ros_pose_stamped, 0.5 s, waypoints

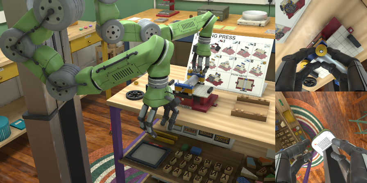R 342 -192 196, 0 0 -100, -65 -76 0, 48, tips 18 -32 146, 18 32 147, -18 32 146, -18 -32 147. L 439 447 137, -11 -5 -99, 38 -92 0, 22, tips 19 19 147, 18 -20 147, -18 -7 143, -18 7 143. Base. Camera 479 -991 715, -22 87 -43, 97 22 -4
right_pose: {position: {x: 0.3419, y: -0.1924, z: 0.1963}, orientation: {x: 0.938, y: -0.348, z: 0.001, w: 0.001}}
right_gripper: {position: 0.0476}
right_thumb: {thumb_x: 0.0183, thumb_y: -0.0317, thumb_z: 0.1464}
right_index: {index_x: 0.0184, index_y: 0.0319, index_z: 0.1466}
right_middle: {middle_x: -0.0184, middle_y: 0.0319, middle_z: 0.1465}
right_ring: {ring_x: -0.0184, ring_y: -0.0320, ring_z: 0.1467}
left_pose: {position: {x: 0.4393, y: 0.4471, z: 0.1368}, orientation: {x: 0.979, y: 0.194, z: -0.060, w: 0.012}}
left_gripper: {position: 0.0223}
left_thumb: {thumb_x: 0.0187, thumb_y: 0.0186, thumb_z: 0.1473}
left_index: {index_x: 0.0184, index_y: -0.0197, index_z: 0.1468}
left_middle: {middle_x: -0.0184, middle_y: -0.0072, middle_z: 0.1434}
left_ring: {ring_x: -0.0184, ring_y: 0.0072, ring_z: 0.1432}
base: {forward: 0.0000, left: 0.0000, turn_left: 0.000}

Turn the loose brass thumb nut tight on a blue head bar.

right_pose: {position: {x: 0.3423, y: -0.1921, z: 0.1962}, orientation: {x: 0.938, y: -0.348, z: 0.001, w: 0.001}}
right_gripper: {position: 0.0481}
right_thumb: {thumb_x: 0.0183, thumb_y: -0.0322, thumb_z: 0.1463}
right_index: {index_x: 0.0184, index_y: 0.0320, index_z: 0.1465}
right_middle: {middle_x: -0.0184, middle_y: 0.0319, middle_z: 0.1464}
right_ring: {ring_x: -0.0184, ring_y: -0.0319, ring_z: 0.1466}
left_pose: {position: {x: 0.4540, y: 0.4374, z: 0.1366}, orientation: {x: 0.737, y: 0.674, z: -0.043, w: 0.041}}
left_gripper: {position: 0.0374}
left_thumb: {thumb_x: 0.0186, thumb_y: 0.0273, thumb_z: 0.1465}
left_index: {index_x: 0.0184, index_y: -0.0263, index_z: 0.1468}
left_middle: {middle_x: -0.0184, middle_y: -0.0239, middle_z: 0.1466}
left_ring: {ring_x: -0.0184, ring_y: 0.0239, ring_z: 0.1463}
